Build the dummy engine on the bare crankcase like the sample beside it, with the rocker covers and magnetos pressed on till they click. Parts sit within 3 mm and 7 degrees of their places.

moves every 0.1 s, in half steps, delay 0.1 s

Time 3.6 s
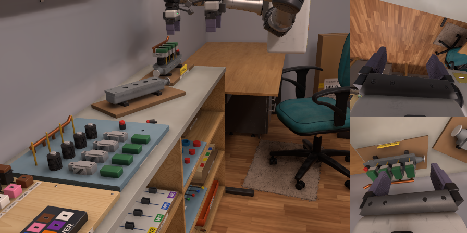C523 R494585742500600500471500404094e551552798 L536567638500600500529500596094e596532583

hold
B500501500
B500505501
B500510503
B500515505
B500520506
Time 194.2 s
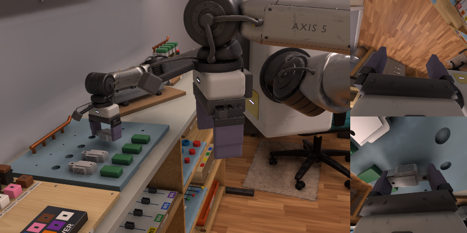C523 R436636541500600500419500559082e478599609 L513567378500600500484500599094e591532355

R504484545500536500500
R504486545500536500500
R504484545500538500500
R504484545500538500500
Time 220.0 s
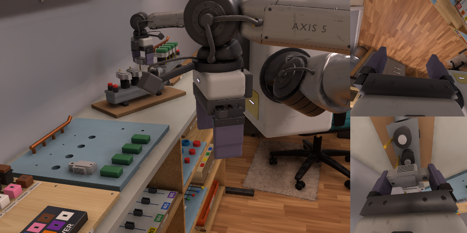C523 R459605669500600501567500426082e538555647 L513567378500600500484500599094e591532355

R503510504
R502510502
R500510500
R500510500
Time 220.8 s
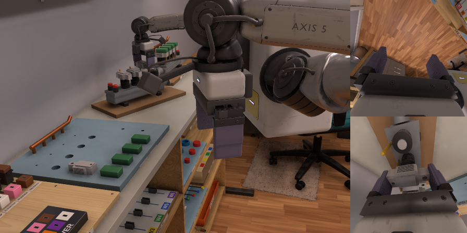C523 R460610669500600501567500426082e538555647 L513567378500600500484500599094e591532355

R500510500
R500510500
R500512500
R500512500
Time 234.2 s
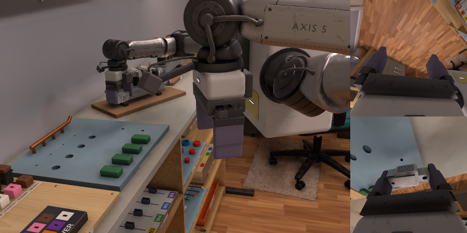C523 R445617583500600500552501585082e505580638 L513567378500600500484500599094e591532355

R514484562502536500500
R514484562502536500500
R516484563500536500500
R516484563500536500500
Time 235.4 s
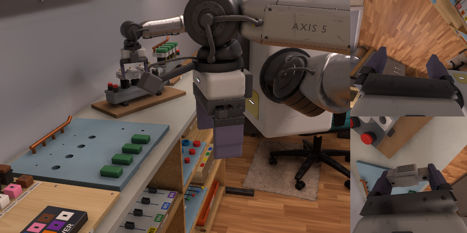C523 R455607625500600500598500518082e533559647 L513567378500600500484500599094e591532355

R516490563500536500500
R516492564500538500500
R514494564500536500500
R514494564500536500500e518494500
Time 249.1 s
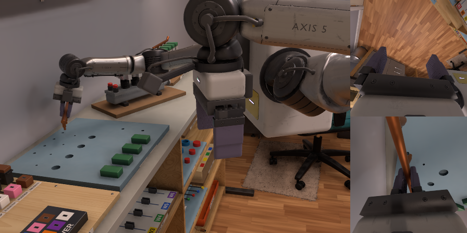C523 R395625569473596494594528520013e476592611 L513567378500600500484500599094e591532355

R541476556500462500500
R541476556500462500500
R541476556500464498500
R541476556500464498500
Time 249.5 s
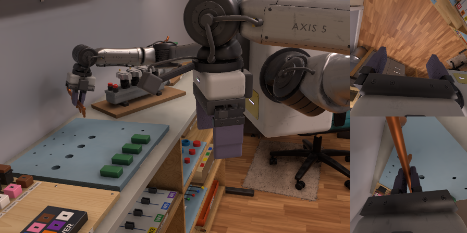C523 R404620581476596487584528547013e486588623 L513567378500600500484500599094e591532355

R539474555500462500500
R541476556500462500500
R541476556500462500500
R541476556500462500500
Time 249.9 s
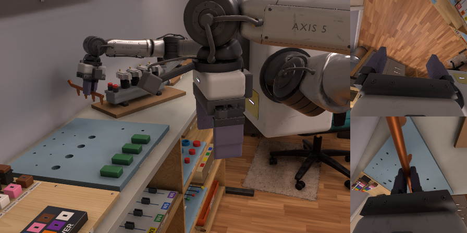C523 R414614593481596480568528568013e496583632 L513567378500600500484500599094e591532355

R541476558500462500500
R541476558500464500500
R541476556500464500500
R541476556500462500500
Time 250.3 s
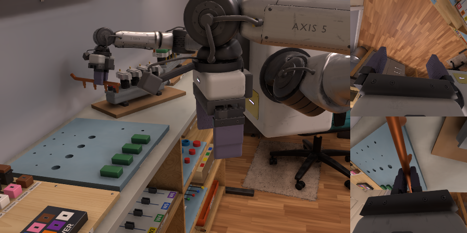C523 R423609606487596475546528585013e506577638 L513567378500600500484500599094e591532355

R541476558500462500500
R543476558502462500500
R543478558502462500500
R543480558500462500500
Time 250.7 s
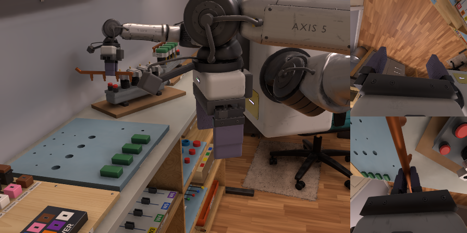C523 R432603618494596473519528594013e514572642 L513567378500600500484500599094e591532355

R543484558500462500500
R543486558500462498500
R543488560500464498500
R543490560500464500500
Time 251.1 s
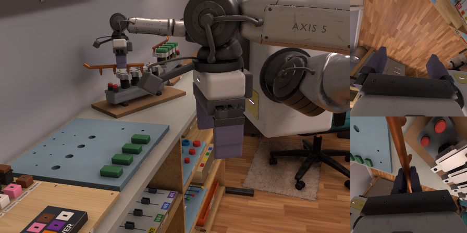C523 R442600631503596472491528596013e521568644 L513567378500600500484500599094e591532355

R545494560500462500500
R545494560502462500500
R545496562502462500500
R543496562500462500500
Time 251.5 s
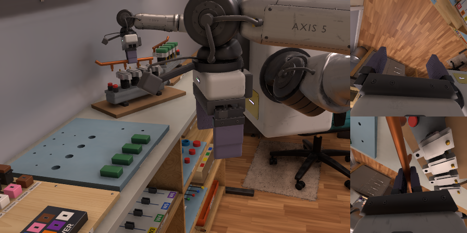C523 R451598645510596474465527590013e527564646 L513567378500600500484500599094e591532355

R539496557500464500500
R536498549500468500500
R526506535500474500500
R515514522500478500500
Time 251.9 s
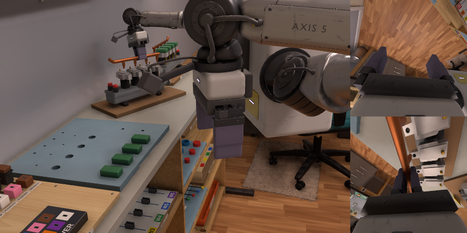C523 R460598657516596477443528577013e531561646 L513567378500600500484500599094e591532355

R507516511500484500500
R503514504500492500500
R500508500502496500500
R500502500
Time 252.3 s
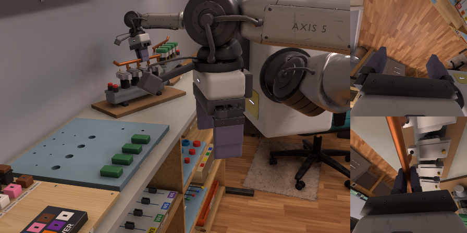C523 R461601659518596479436528571013e531560647 L513567378500600500484500599094e591532355

R500500500500500500500
hold
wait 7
R500502500
R500506500
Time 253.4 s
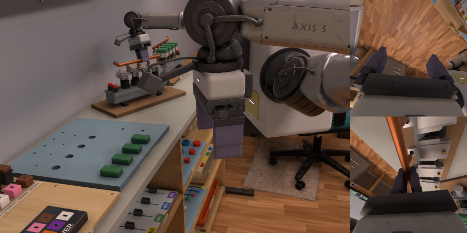C523 R461602659518596480435527571013e531560647 L513567378500600500484500599094e591532355

R500508500500502500500
R500508500
R500510500
R500510498
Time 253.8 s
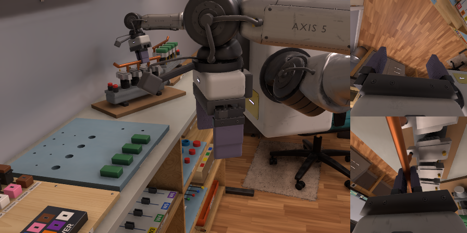C523 R461603659518596480436528572013e531560647 L513567378500600500484500599094e591532355

R500508498
R500508500
R500510502
R500510500
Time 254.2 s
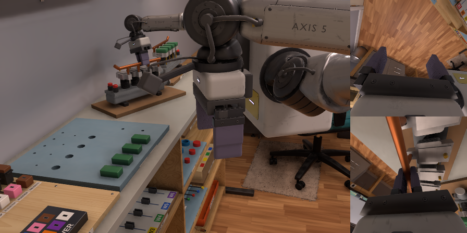C523 R461605658518596480436527572013e532560647 L513567378500600500484500599094e591532355

R498510500
R500510500
R500506500
R500502500
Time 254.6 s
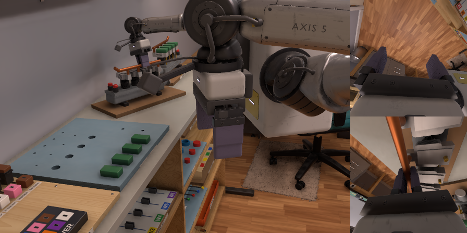C523 R461608658518596479436528572013e531560647 L513567378500600500484500599094e591532355

hold
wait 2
R500502500500500500513
hold
hold
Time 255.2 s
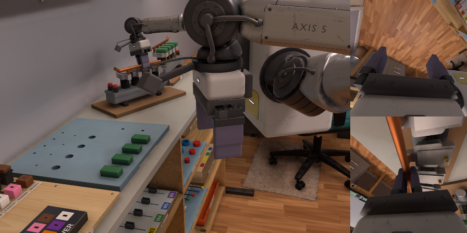C523 R461608658519596480436528572013e531560647 L513567378500600500484500599094e591532355

hold
hold
hold
R500494500
R500482500
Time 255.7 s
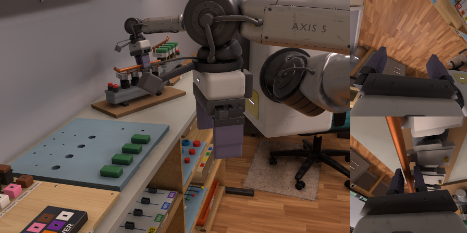C523 R461608658519596480436528572026e531560647 L513567378500600500484500599094e591532355

R500466500
R500450500
R499442494500504500528
R500444484502512502500e504500502
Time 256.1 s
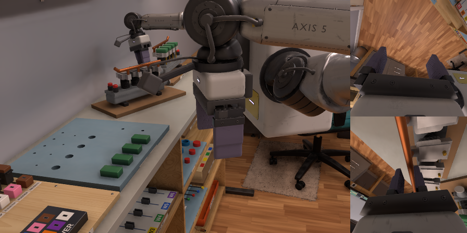C523 R461601658518596480436527572026e531560647 L513567378500600500484500599094e591532355

R499466460504520502500
R501500428504522502500
R501526407506522503500
R502534402506524503500
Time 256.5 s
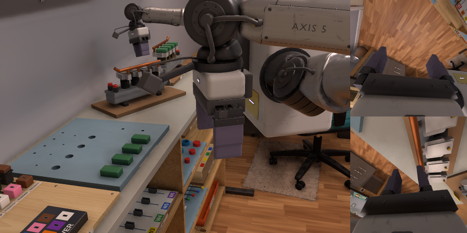C523 R461594649514597480445524580042e535558647 L513567378500600500484500599094e591532355

R500536399504524502500
R500536399503524504500
R500534399503524504500
R502534400506524503500
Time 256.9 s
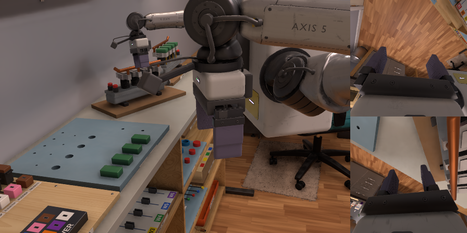C523 R461601628508598482460519590054e539556647 L513567378500600500484500599094e591532355

R502534400506524501500
R500534399504524500500
R500534399504524502500
R502534402506522503500
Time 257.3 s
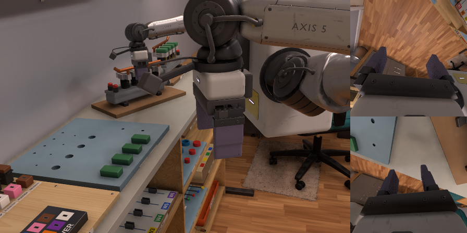C523 R462609606504599486477515596054e534558647 L513567378500600500484500599094e591532355

R502534402506524501500
R502534402506524501500
R502532402506524501500
R502532402506524499500e417560469
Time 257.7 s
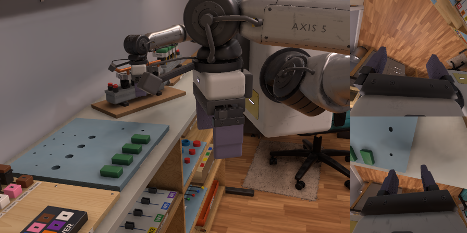C523 R463616584500600491494509599054e522569645 L513567378500600500484500599094e591532355

R500532401506524499500e412564459
R500532401506524501500e413568451
R504534406504522499500
R503530414504520499500
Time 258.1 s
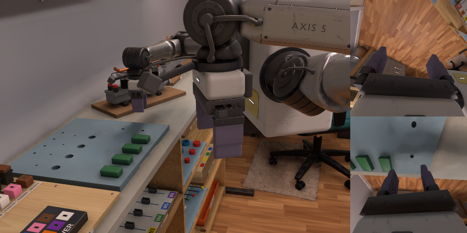C523 R463623562499600495512505599054e503583636 L513567378500600500484500599094e591532355

R501524428504518499500
R501522442504516499500
R503522460504512500500
R502522480502508500500
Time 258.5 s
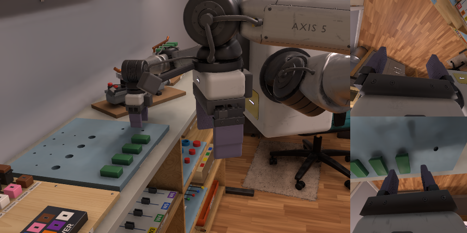C523 R464629546500600499526501597054e489595623 L513567378500600500484500599094e591532355

R501516494
R500506500500502500500
hold
hold
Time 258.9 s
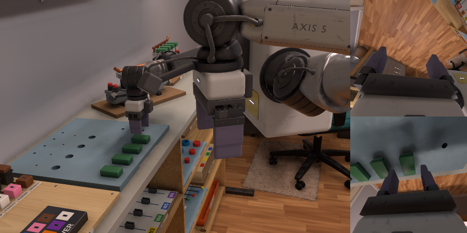C523 R464632543500600500530500595054e487597620 L513567378500600500484500599094e591532355

hold
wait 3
R498512500500500498492
R498526498
R500536498500498500500
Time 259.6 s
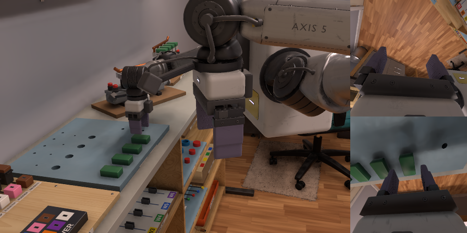C523 R464633543500600500530500595054e488598620 L513567378500600500484500599094e591532355

R500540498
R500534500
R500524500
hold
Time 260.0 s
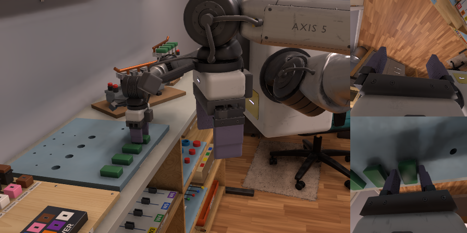C523 R464641543500600500529500596046e489601620 L513567378500600500484500599094e591532355

R500502500
R500500500500500500460
R500500500500500500460
R500500500500500500460
hold
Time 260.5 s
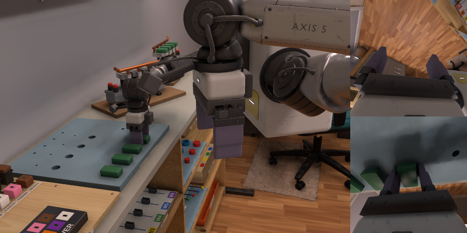C523 R464643543500600500529500596046e489601620 L513567378500600500484500599094e591532355

R500500500500500500460
hold
R500498500
R500488500500502500500
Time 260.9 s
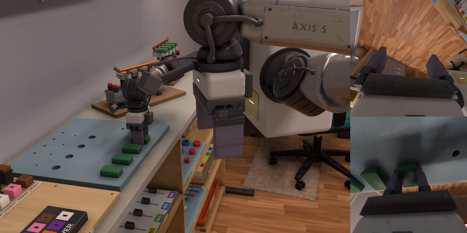C523 R464643543500600500529500596034e489601620 L513567378500600500484500599094e591532355

R500474504
R493468521500504500500
R489466543500508500500
R486462565500510500500
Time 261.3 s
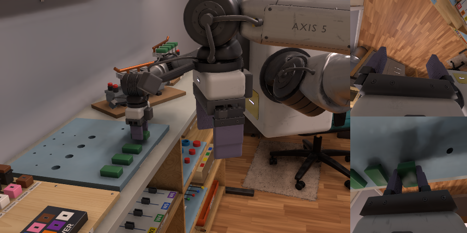C523 R463638544500600500531500595034e490599622 L513567378500600500484500599094e591532355

R482458578500510500500
R479456586500512500500
R479454590500512500500
R478452592500512500500
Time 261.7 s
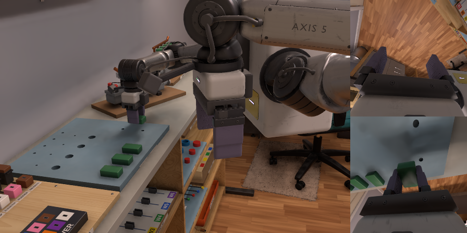C523 R459629561500600500538500592034e499589632 L513567378500600500484500599094e591532355

R478452592500512500500
R478454592500512500500
R478454592500512500500
R478452592502512500500
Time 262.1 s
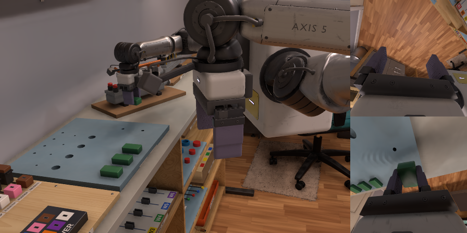C523 R454619581500600499547500588034e511577640 L513567378500600500484500599094e591532355

R478452592502512500500
R476454592500512500500
R476454592500514500500
R478452592502514500500
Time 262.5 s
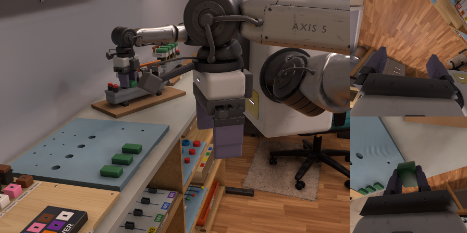C523 R449608601500600499555500584034e519570644 L513567378500600500484500599094e591532355

R478454592502512500500
R478456592500512500500
R478462594500512500500
R476476598502512500500
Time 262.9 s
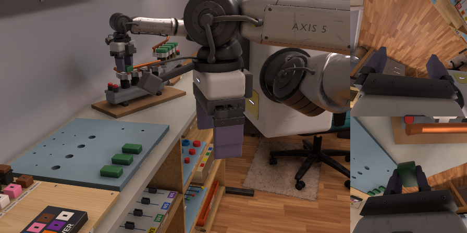C523 R444598622500600499563500578034e521567645 L513567378500600500484500599094e591532355

R475492600502512500500
R476506592502512500500
R480518580502510500500
R485534559502508500500
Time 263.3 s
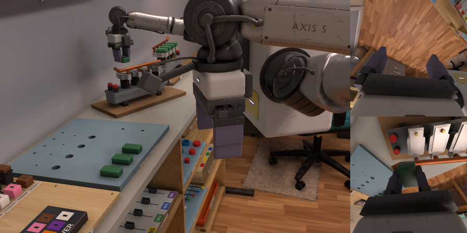C523 R439595643500600499570501572034e519568644 L513567378500600500484500599094e591532355

R489542537502508500500
R494536517502506500500
R498524504
R500512500500502500500
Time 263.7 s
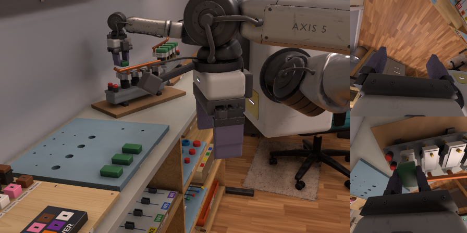C523 R437603652500600500574500567034e517570643 L513567378500600500484500599094e591532355

hold
hold
hold
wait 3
R500504500
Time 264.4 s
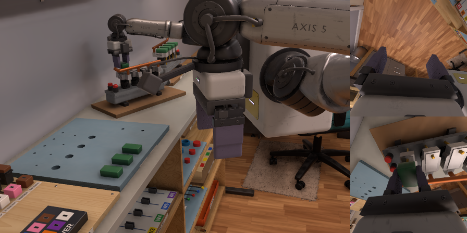C523 R437604652500600500574500567034e517570643 L513567378500600500484500599094e591532355

R500508500
R500510502
R500510502
R500510500
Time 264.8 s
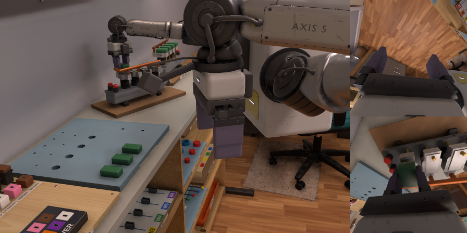C523 R437606653500600500574500567034e517570643 L513567378500600500484500599094e591532355

R500510500
R500510502500502500500
R500510502
R500510500
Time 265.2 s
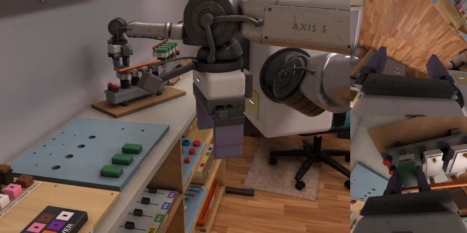C523 R437608653500600500575500566034e517570643 L513567378500600500484500599094e591532355

R500508500
R500508500
R500510500
R500512500
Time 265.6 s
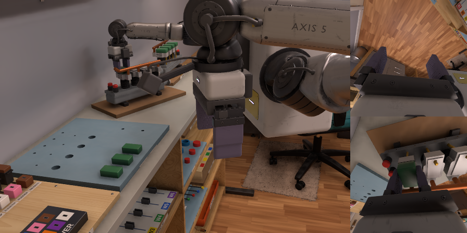C523 R437610653500600500575500566034e518570643 L513567378500600500484500599094e591532355

R500514500
R500518498
R502524498
R502528498
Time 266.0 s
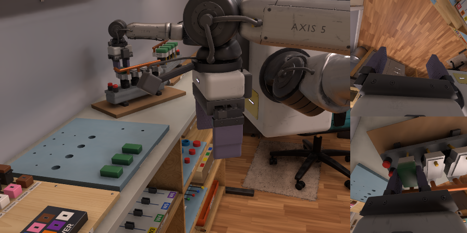C523 R437610653500600500575501566034e518570643 L513567378500600500484500599094e591532355

R502502498500500500500
hold
hold
hold
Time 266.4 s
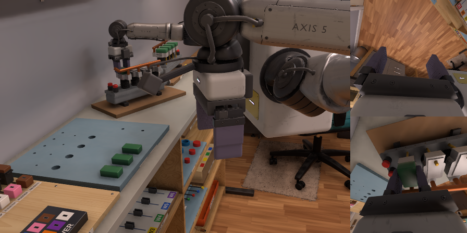C523 R437610653500600499575501566034e518570644 L513567378500600500484500599094e591532355

R500502500
hold
R500502500500500500510
R500502500500500500509
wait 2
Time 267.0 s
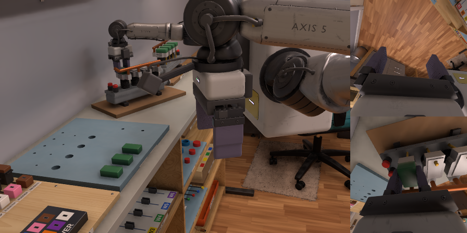C523 R437610653500600499575500566034e518570643 L513567378500600500484500599094e591532355

hold
hold
hold
R500490500
R500478500500500500511
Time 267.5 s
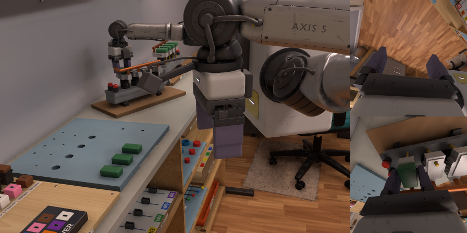C523 R437610653500600499575501566043e518570643 L513567378500600500484500599094e591532355

R500460498500498500500
R501446494500494500500
R504448468502492500500
R508456435500490500500
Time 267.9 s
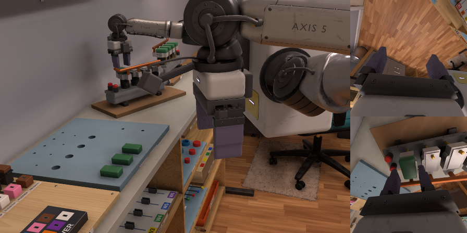C523 R437602652500600499574500568048e517570643 L513567378500600500484500599094e591532355

R515474409500488498500
R517492399500488498500
R517506393500490500500
R517516393498488500500
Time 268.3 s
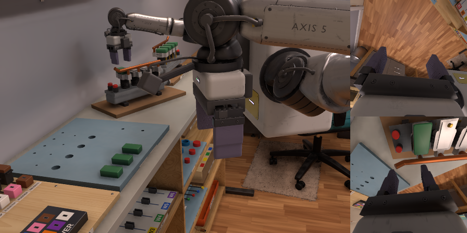C523 R440596634500600500568499574054e519568644 L513567378500600500484500599094e591532355

R517524395498488500500
R515532397498488500500
R517538397498488500500
R517540397498488500500
